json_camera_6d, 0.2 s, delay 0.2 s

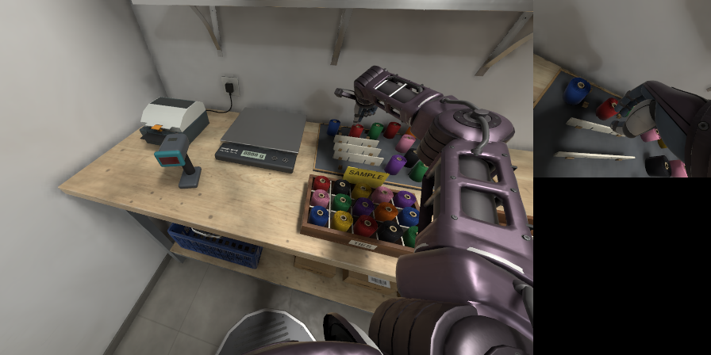R 334 -211 657, 8 61 79, 59 -67 46, 15, tips 13 25 104, 20 53 105, 5 54 105, -8 34 56, -17 33 50. Base. Camera 460, 0 -68 -73
{"arm": {"position": [0.334, -0.211, 0.657], "rotation": [-0.806, -0.424, 0.412, 0.586, -0.667, 0.460], "gripper": 0.015, "thumb": [0.013, 0.025, 0.104], "index": [0.020, 0.053, 0.105], "middle": [0.005, 0.054, 0.105], "ring": [-0.008, 0.034, 0.056], "little": [-0.017, 0.033, 0.050]}, "base": [0.000, 0.000, 0.000]}

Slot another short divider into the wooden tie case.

{"arm": {"position": [0.319, -0.210, 0.673], "rotation": [-0.938, -0.253, 0.239, 0.346, -0.751, 0.562], "gripper": 0.015, "thumb": [0.013, 0.025, 0.104], "index": [0.020, 0.053, 0.105], "middle": [0.005, 0.054, 0.105], "ring": [-0.008, 0.034, 0.056], "little": [-0.018, 0.033, 0.049]}, "base": [0.000, 0.000, 0.000]}
